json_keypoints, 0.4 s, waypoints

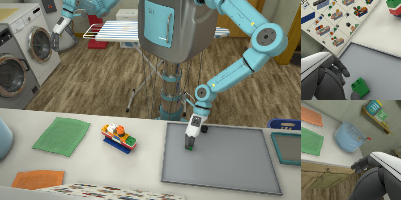R 476 -308 282, 0 0 -100, 100 0 0, 96, tips 15 -12 123, 21 106 124, 4 106 125. L 352 430 43, 0 0 -100, -92 -39 0, 24, tips 16 -20 106, 16 -74 108, 7 -44 74. Base. Camera 823 729 794, -48 -56 -68, -73 68 -5
{"right": {"points": [475.9, -308.2, 402.2, 417.9, -308.3, 282.2, 533.9, -308.3, 282.2], "thumb": [15.0, -12.0, 123.1], "index": [21.2, 105.6, 124.3], "middle": [4.0, 106.3, 125.3]}, "left": {"points": [351.9, 429.5, 163.0, 332.2, 421.2, 42.9, 372.4, 438.1, 43.0], "thumb": [16.4, -20.0, 106.4], "index": [16.5, -73.7, 107.7], "middle": [6.6, -43.5, 74.3]}, "base": [0.0, 0.0, 0.000]}

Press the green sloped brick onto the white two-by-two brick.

{"right": {"points": [476.0, -308.1, 402.2, 418.0, -308.3, 282.2, 534.0, -308.2, 282.2]}, "left": {"points": [354.4, 430.6, 165.6, 332.9, 435.4, 45.6, 375.7, 425.3, 45.6], "thumb": [16.4, -19.5, 106.3], "index": [17.1, -73.5, 107.5], "middle": [6.7, -43.6, 73.6]}, "base": [-0.1, 0.1, 0.000]}
